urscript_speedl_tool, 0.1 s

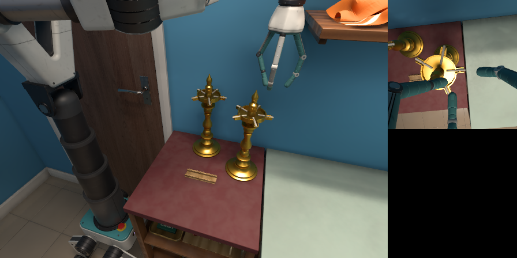R 227 255 561, -1 100 1, 59 1 -81, 42, tips 0 -16 200, 44 25 200, -13 8 200. Camera 638, 0 60 80, 100 1 0

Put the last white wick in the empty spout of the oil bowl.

speedl(in_tool([-0.093, 0.011, -0.020, -0.01, 0.00, -0.17]), a=5)
rq_move(173)
set_thumb([0.000, -0.057, 0.001])
set_index([0.046, 0.025, 0.004])
set_middle([-0.047, 0.029, 0.001])
